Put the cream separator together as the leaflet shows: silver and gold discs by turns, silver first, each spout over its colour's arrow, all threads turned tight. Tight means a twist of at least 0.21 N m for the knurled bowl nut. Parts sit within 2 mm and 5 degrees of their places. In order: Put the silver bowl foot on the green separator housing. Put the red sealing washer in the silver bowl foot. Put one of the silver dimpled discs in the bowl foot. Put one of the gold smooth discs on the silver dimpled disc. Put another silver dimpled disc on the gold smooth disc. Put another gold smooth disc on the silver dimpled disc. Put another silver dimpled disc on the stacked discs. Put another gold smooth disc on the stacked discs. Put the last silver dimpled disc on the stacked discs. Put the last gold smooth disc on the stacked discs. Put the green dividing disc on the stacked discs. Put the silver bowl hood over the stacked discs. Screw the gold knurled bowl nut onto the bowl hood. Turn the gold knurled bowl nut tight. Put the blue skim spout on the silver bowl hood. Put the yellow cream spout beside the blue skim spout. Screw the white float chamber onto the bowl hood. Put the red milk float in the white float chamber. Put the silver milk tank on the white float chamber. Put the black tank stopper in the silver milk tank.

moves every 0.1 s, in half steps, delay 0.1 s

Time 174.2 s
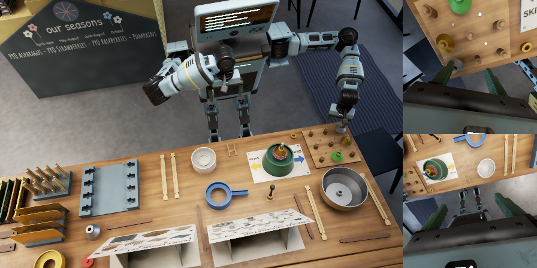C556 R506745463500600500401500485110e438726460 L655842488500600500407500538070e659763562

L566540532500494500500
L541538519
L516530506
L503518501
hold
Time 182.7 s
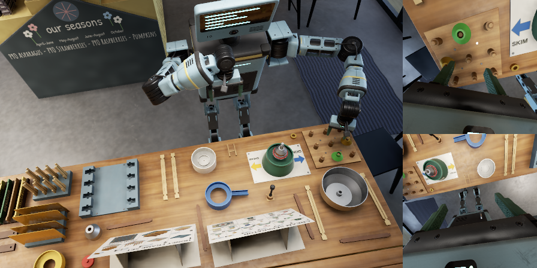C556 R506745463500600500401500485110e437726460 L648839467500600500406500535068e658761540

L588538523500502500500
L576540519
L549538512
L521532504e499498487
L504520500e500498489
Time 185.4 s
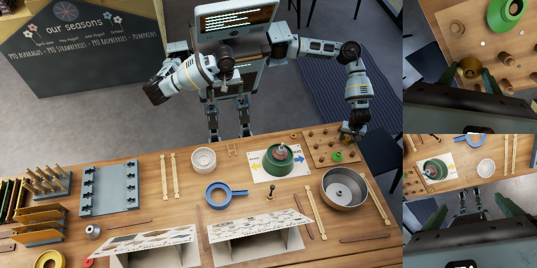C556 R506745463500600500401500485110e438726460 L667857472500600499406501535057e658765541

L436436484
L419448478e499484492
L412456477e496484476
L409458476
L408460479
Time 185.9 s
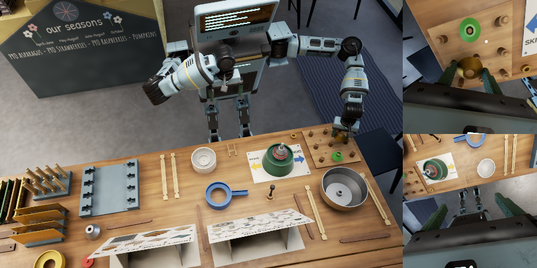C556 R506745463500600500401500485110e438726460 L650843467501600499406501535057e658761540

L407458477
L407458477
L409458476e484480448
L409458476
L407460477
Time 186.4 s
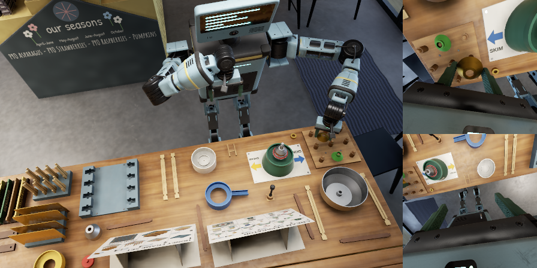C556 R506745463500600500401500485110e438726460 L624831461501600499406501535057e655758529

L407460477
L409458476
L409458476e461472436
L409458476e457470436
L407460477e453474436
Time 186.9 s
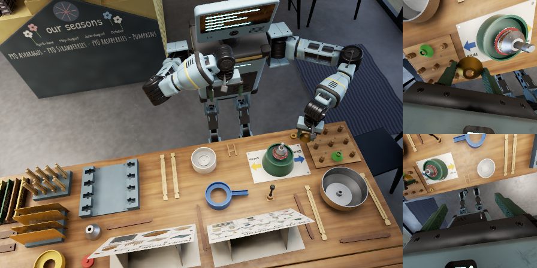C556 R506745463500600500401500485110e438726460 L599820454501600500406501535057e648752513

L407468477503500501500e448480435
L414482476e445486439
L422504481e452496449
L451522488
L480524493
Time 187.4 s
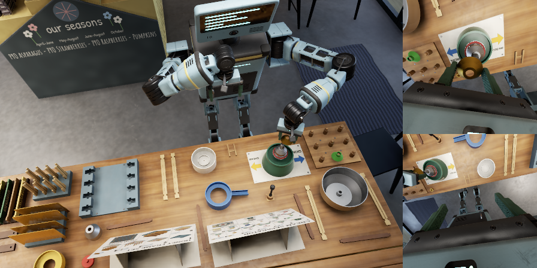C556 R505745463500600500401500485110e438726460 L574815447500600501406500535057e633748494

L497518499
hold
L500500500
hold
L500502500
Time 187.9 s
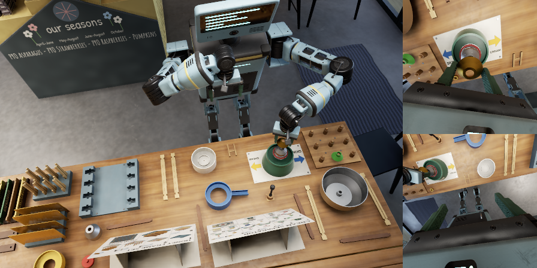C556 R506745463500600500401500485110e438726460 L573818447500600500406500535057e632749494

L500514500498500501500
L498526501
L498530501
L500528500
L500536500
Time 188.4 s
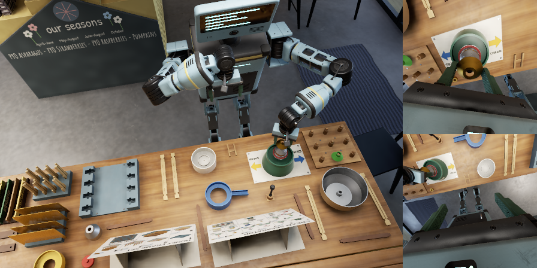C556 R506745463500600500401500485110e437726460 L572823447500600500406500535057e632752493

L500546500
L500546500e495516493
L500538500500500500511
L498524501
hold
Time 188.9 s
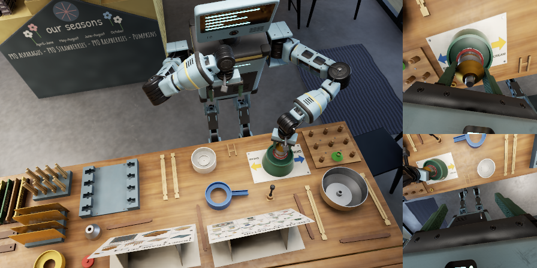C556 R506745463500600500401500485110e438726460 L573833447500600500406500535063e631756492

hold
hold
hold
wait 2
L500498500
L500484500
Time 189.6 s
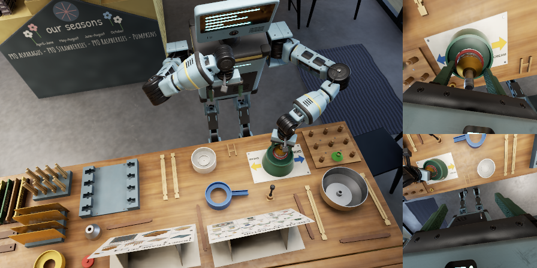C556 R506745463500600500401500485110e438726460 L572833447500600500406500535068e631756492

L502466499
L502440499
L506424504500500500497
L532436514500494500500
L563466525500488500500e546482550
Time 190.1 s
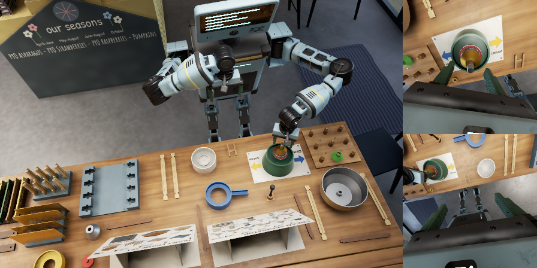C556 R505745463500600500401500485110e437726460 L575818448500600499406500533065e635750496

L582500532500484500496e556498563
L587524534501482502492e555514568
L590536533502482499500e551520567
L591540530502482499497e545522568
L592538521500482500500
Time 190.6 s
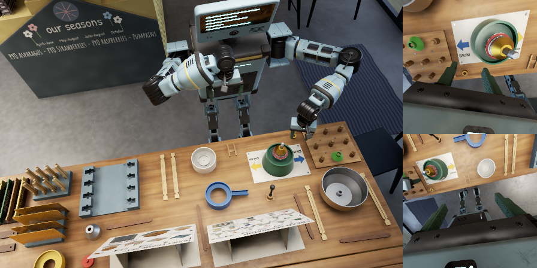C556 R506745463500600500401500485110e438726460 L596823456500600500402500519054e647752511

L595538513500482500500
L596540504502482499500
L595538492502482499495
L594538481500482500500
L594538475499482498500e502508506
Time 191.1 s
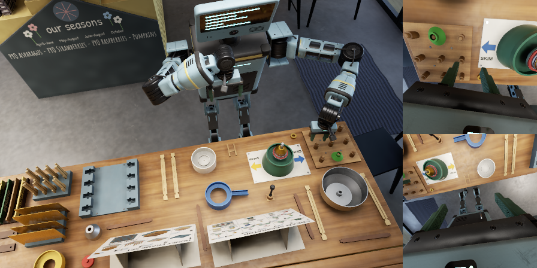C556 R506745463500600500401500485110e437726460 L625834457499600500400499500049e654759526

L592538471499482498500
L588536466499482498497
L581540470500484500500
L568542475500486500500
L539540485
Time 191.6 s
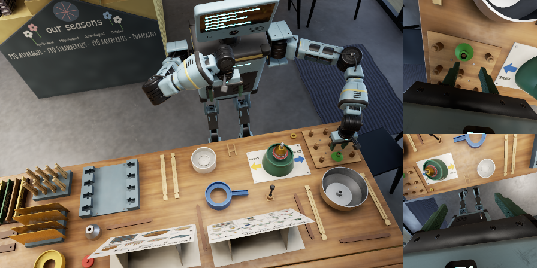C556 R506745463500600500401500485110e437726460 L646844450499600500401499486046e653762523

L517532493
L503518497
hold
hold
hold
L499514503499500498500
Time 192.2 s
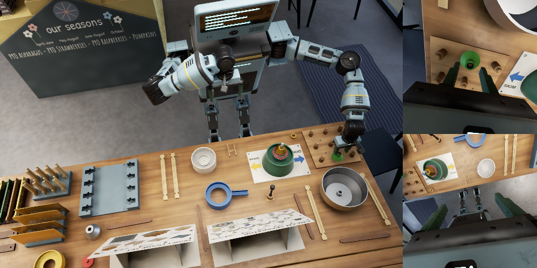C556 R506745463500600500401500485110e437726460 L650850449500600500401500484046e652765520

L497526503
L497530503e497504493
L499524498
L499514498
hold
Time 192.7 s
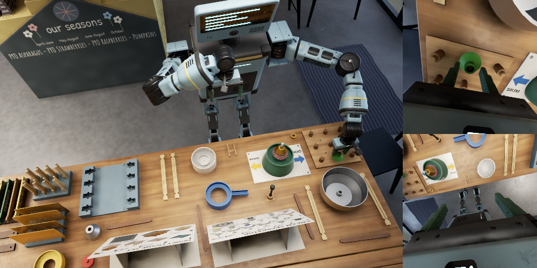C556 R506745463500600500401500485110e438726460 L650855449501600500401501484046e651766519

hold
L501500502500498500475
hold
L500502500500500500500
hold
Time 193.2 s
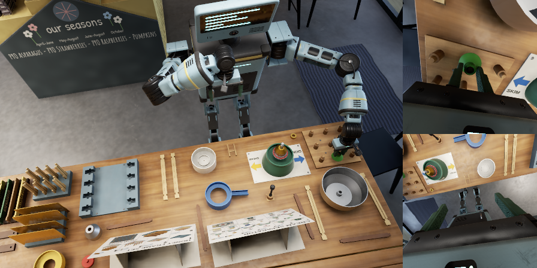C556 R506745463500600500401500485110e438726460 L650856449501600500401500483025e651766519

hold
hold
L500484500
L496464500
L480440498
L461428500
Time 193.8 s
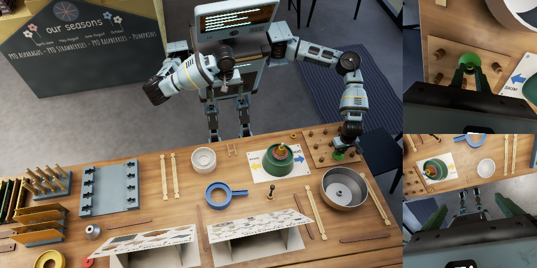C556 R506745463500600500401500485110e438726460 L648849449500600499401500483025e652764521

L436428499
L417440499e498472494
L410446498e493472483
L408446498e489476481
L408446498e487478475
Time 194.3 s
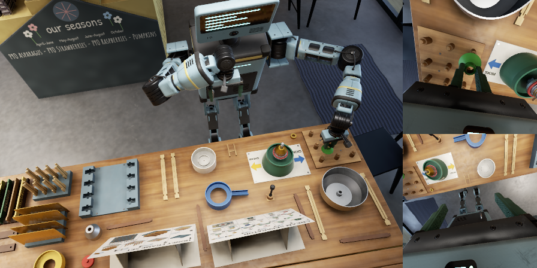C556 R506745463500600500401500485110e438727460 L629833449501600500401501483025e652758520

L408446498e483476470
L406450499e479476466
L407444497
L409450500
L408448498
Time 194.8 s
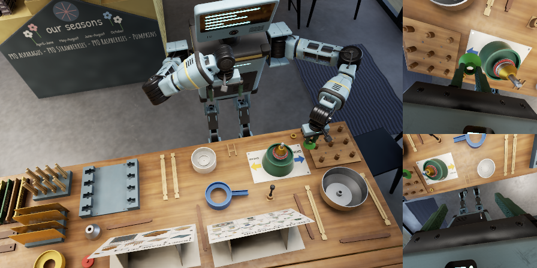C556 R506745463500600500401500485110e437726460 L601817448501600500401501483025e646750510

L407446497
L408452498e459468455
L410472498e453472453
L414494498e454486454
L443514499
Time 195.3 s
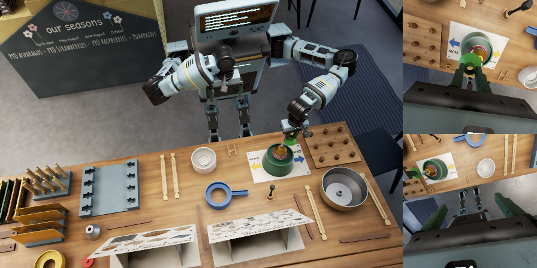C556 R506745463500600500401500485110e438726460 L578808447501600500401501483025e637744499

L476526500
L496520500
hold
hold
hold
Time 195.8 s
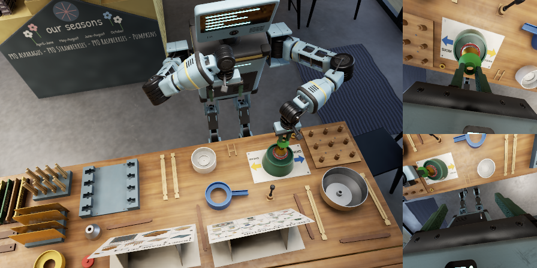C556 R506745463500600500401500485110e437726460 L573811447500600500401500483025e632745495

L498514501
L498528501
L500532500
L500528500
L500534500
